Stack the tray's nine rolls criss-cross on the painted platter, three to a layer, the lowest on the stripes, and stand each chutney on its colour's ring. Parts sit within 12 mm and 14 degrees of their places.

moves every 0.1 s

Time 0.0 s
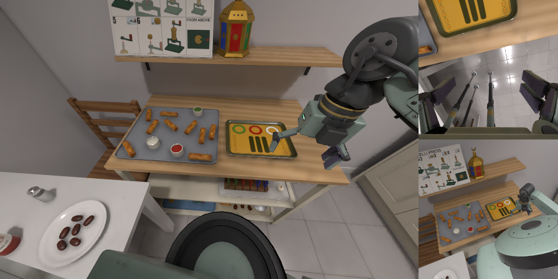C548 R557576304499600502595502470120e581542220 E513548

hold
B501498499
B503494496
B506488492
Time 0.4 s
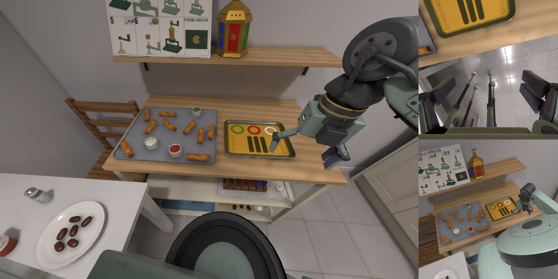C548 R557576304499600502595502470120e580542220 E513548

B510482488
B513476484
B515471481
B517467478
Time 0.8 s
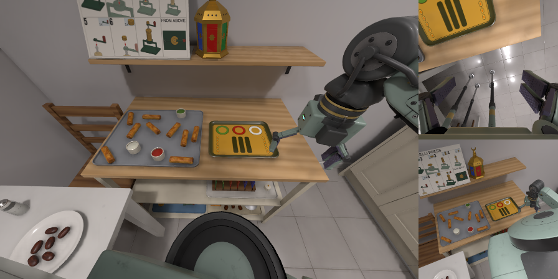C548 R557576304499600503595502470120e579542220 E513548

B518464476
B519461474
B520459473
B521459473
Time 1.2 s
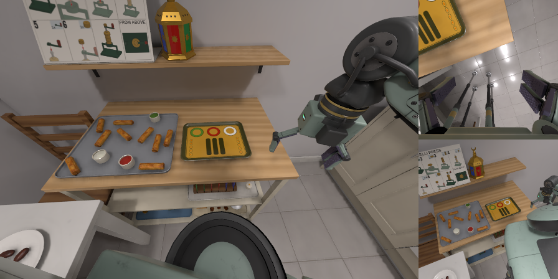C548 R557576304499600503595502470120e578542220 E513548

B521458472
B520460473
B519463476
B518466477
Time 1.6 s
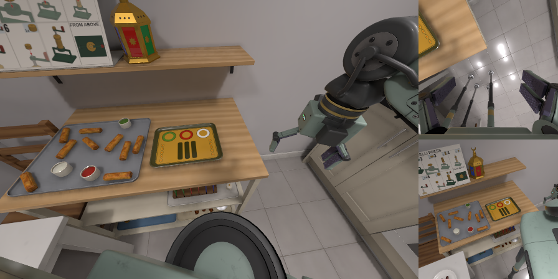C548 R557576304499600503595502470120e579543220 E513548

B515470480
B513474483
B510480486
B508485490
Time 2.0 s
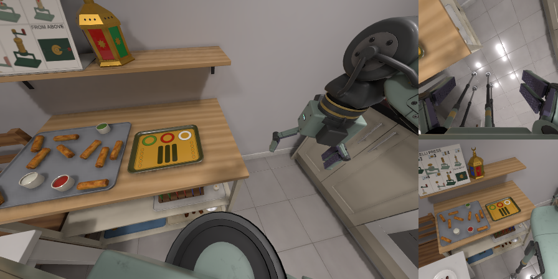C548 R557576304498600502595502470120e580542220 E513548

B505491494
hold
hold
B500500500
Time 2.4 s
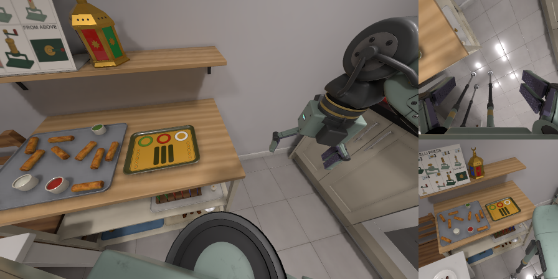C548 R557576304499600503595502470120e581543220 E513548

E510499
E534496
E568492
E599488
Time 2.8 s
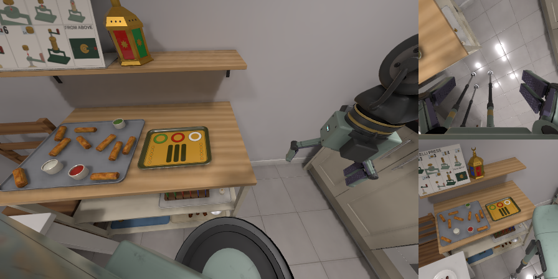C547 R569576293499600503589502454120e578543206 E522546

E620486
E623486
E610488
E581491
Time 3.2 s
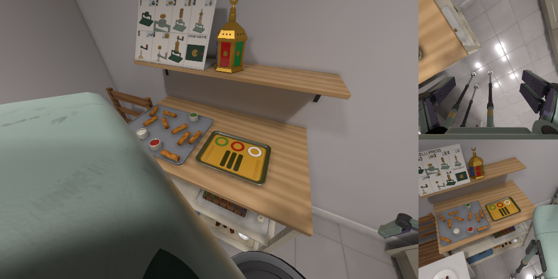C543 R590577250501600503555502416120e556544169 E552543

hold
hold
hold
hold
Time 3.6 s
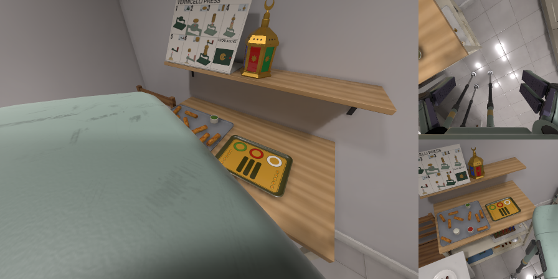C543 R592578239501600503545502411120e549544163 E558542

hold
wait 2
R494501508501498499494
R487503517501495498500
R479505527501492497500
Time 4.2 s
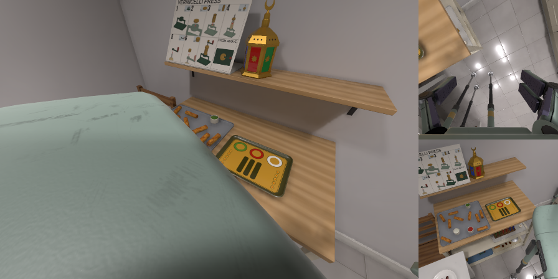C543 R589578243502600504548502412114e549544164 E558542

R472506536502489496500
R468507541503488495500
R467507543503488495500
R467507543503487496500e533500521
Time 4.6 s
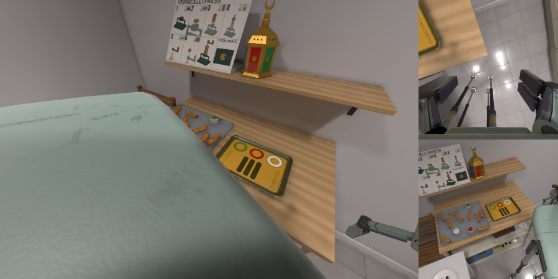C543 R576581260509599507563500422114e555541169 E558542

R468507542504487496500e536501526
R468508542504487497500e538500531
R467507543504487497500e542500539
R468507543504488497500e546504547
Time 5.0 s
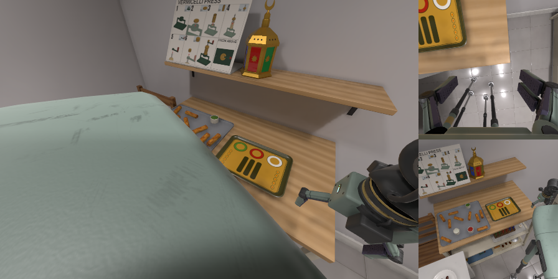C543 R562584278513598514576499436114e572540183 E558542

R467507543505487496500e547507557
R467507542505487497500e541506562
R467507543505487497500e533502565
R468507542505488497500e527505569
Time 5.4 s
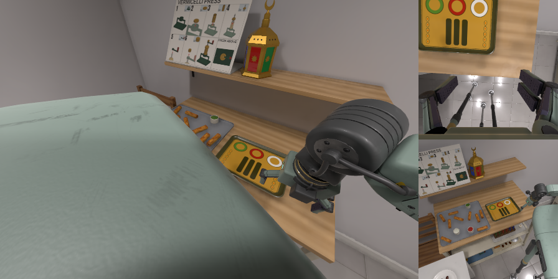C543 R548587297515596523587498451114e590541209 E558542

R467507543506488498500e523511574
R467507543506487498500e514507570
R467507543506487498500e506507569
R467506542506487498500e500508565
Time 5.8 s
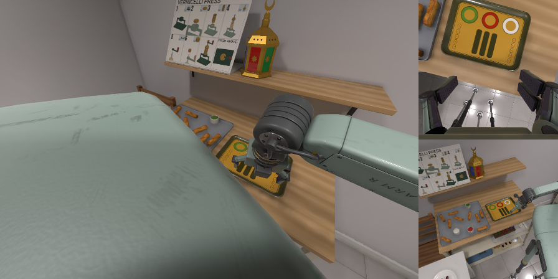C543 R533591316513594533595497469114e596544241 E558542

R467507543506487498500e497514565
R468507543506488498500e493512559
R468507542506488499500
R467506542506487499500
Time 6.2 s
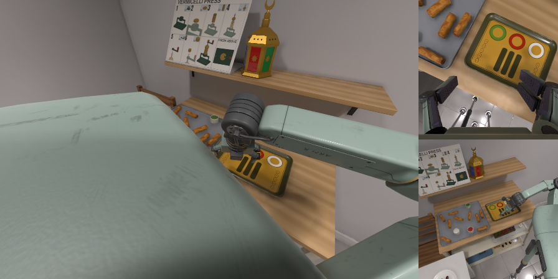C543 R519594334509590542599497487114e593547266 E558542

R467506543506487499500
R468507543506487499500
R468507543507487500500
R469506542507488500500
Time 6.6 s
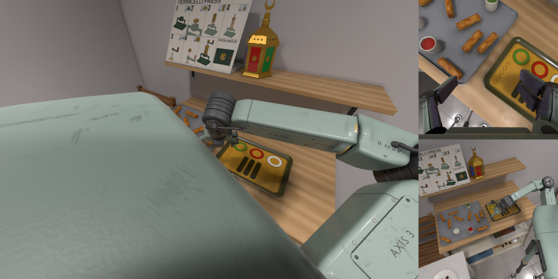C543 R504597353501587550600495507114e585547283 E558542

R469506542506488500500e483512532
R468507544506487501500
R468507543507487501500
R468506542507487501500
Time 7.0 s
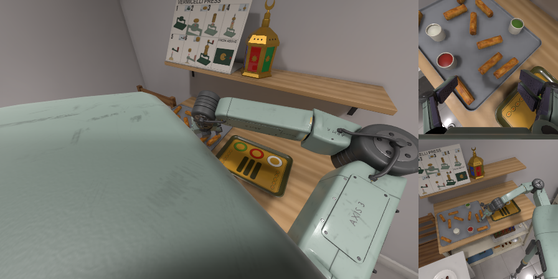C543 R489600371490582556597495525114e577553297 E558542

R468506543506487501500
R468507544506487501500
R469507543506488502500
R468507543506487503500
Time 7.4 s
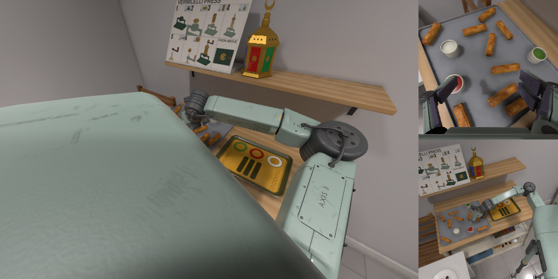C543 R475602389477577559590494543114e567559309 E558542

R469507543506487503500
R468507543507487502500
R468507543506488502500
R469508543506488503500
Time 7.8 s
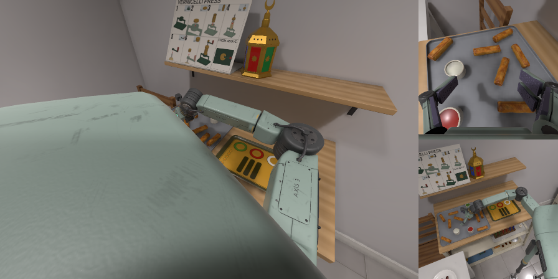C543 R460605408463572559580493559114e555568318 E558542

R470510542505488503500
R471513541505488503500
R473515538504489503500
R480515530503492502500
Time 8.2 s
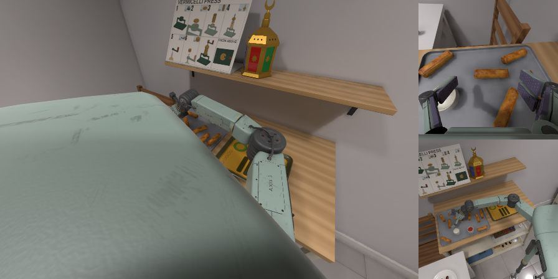C543 R446611425449567555568492573114e538577325 E558542

R488513520502495501500
R495508511
hold
hold
